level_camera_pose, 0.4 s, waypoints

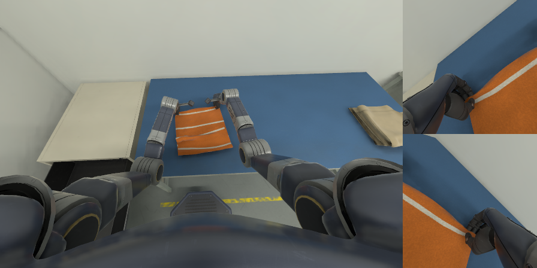R 97 680 584, 0 100 0, -22 0 98, 2, tips 16 44 119, 20 60 123, 4 62 123, -12 64 122, -28 66 109. L -150 678 534, 0 100 0, 17 0 -99, 1, tips 17 -45 119, 21 -60 124, 4 -61 123, -12 -62 122, -28 -64 109. Base. Head -3 60. Camera 904, 0 87 49, 100 0 0
R524670396500600500478500598002t500500500i500500500m500500500r500500500l500500500 L463670384500600500517500401001t500500500i500500500m500500500r500500500l500500500 B500500500 E500500

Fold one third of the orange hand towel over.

R525670395500600500478500598000t502515493i500487496m500492499r500493500l500493500 L463670383500600500517500401000t500493499i499510498m501504501r500505500l500505500
